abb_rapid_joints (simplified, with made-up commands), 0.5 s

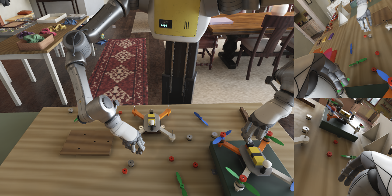R joints 59 34 -88 64 -59 37 110, 604 -34 910, -2 0 -100, 8 100 0, 41, tips 14 22 134, 25 79 136, 6 79 135, -11 44 71. L joints 61 94 -105 122 37 -9 39, 496 396 1039, 1 0 -100, -77 64 0, 31, tips 15 -27 134, 25 -74 135, 7 -74 135, -11 -44 71. Torso joints 917. Base. Camera 1029 220 1532, -74 -31 -59, -37 93 -3
T_ROB_R: MoveAbsJ [59.1,34.1,-87.8,63.9,-59.3,37.0,110.1], v10, fine, tool0;
T_ROB_R: g_MoveTo 40.7;
T_ROB_R: Set_thumb [13.9,22.3,134.2];
T_ROB_R: Set_index [25.2,79.3,135.7];
T_ROB_R: Set_middle [6.4,79.0,135.2];
T_ROB_R: Set_ring [-10.7,43.8,71.1];
T_ROB_L: MoveAbsJ [60.6,94.1,-105.4,122.5,37.2,-9.1,38.7], v10, fine, tool0;
T_ROB_L: g_MoveTo 30.5;
T_ROB_L: Set_thumb [14.8,-27.5,134.1];
T_ROB_L: Set_index [25.4,-74.1,135.2];
T_ROB_L: Set_middle [6.7,-74.4,135.3];
T_ROB_L: Set_ring [-10.8,-43.7,71.0];
Set_torso [916.7];
Set_base [0.0,0.0,0.0];

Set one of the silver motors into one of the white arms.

T_ROB_R: MoveAbsJ [56.2,29.7,-86.6,54.4,-57.6,34.8,107.4], v100, fine, tool0;
T_ROB_R: g_MoveTo 40.9;
T_ROB_R: Set_thumb [13.7,22.0,134.1];
T_ROB_R: Set_index [25.7,78.8,135.7];
T_ROB_R: Set_middle [6.5,79.6,135.2];
T_ROB_R: Set_ring [-10.7,43.9,70.8];
T_ROB_L: Set_thumb [14.5,-26.8,134.0];
T_ROB_L: Set_index [25.4,-73.3,135.2];
T_ROB_L: Set_middle [6.7,-75.0,135.3];
T_ROB_L: Set_ring [-11.0,-43.5,70.4];
Set_base [-0.1,0.0,0.0];
